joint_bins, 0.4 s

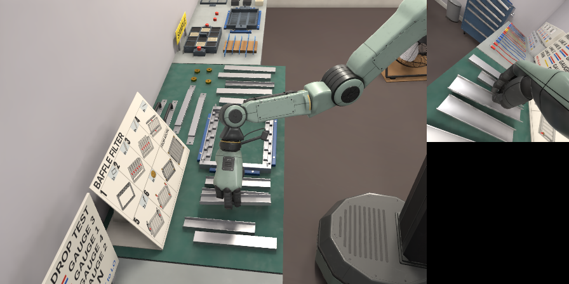R joints -29 39 53 34 -76 -69, 599 432 59, 1 1 -100, -8 100 1, 0, tips 19 50 148, 31 66 150, 8 68 149, -13 50 68. Torso joints 711. Base. Camera 414 1144 976, 23 -70 -67, -96 -26 -6

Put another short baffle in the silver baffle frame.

159 111 177 133 85 118 1 128 128 128 128 128 128 128 128 128 128 128 128 128 128 128 128
